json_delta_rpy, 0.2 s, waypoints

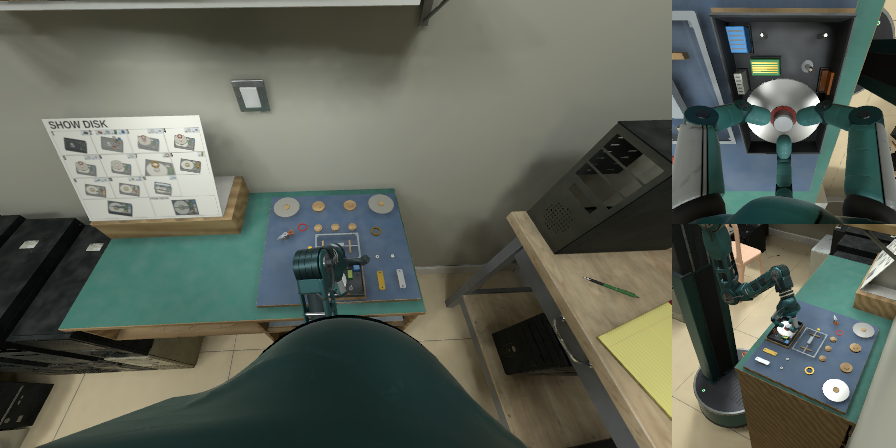R 385 60 896, 0 0 -100, -94 35 0, 33, tips 0 -25 136, 21 12 136, -21 12 136. Base. Head 7 54. Camera 103 9 1576, 58 7 -81, 12 -99 0

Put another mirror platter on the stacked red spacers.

{"arm": {"position": {"x": 0.0, "y": -0.1, "z": 0.3}, "grip": 0.24, "thumb": {"thumb_x": 0.0, "thumb_y": -0.3, "thumb_z": 0.0}, "index": {"index_x": 1.7, "index_y": 1.2, "index_z": 0.0}, "middle": {"middle_x": -1.7, "middle_y": 1.2, "middle_z": 0.0}}, "base": {"forward": -0.1, "left": 0.0, "turn_left": 0.0}}
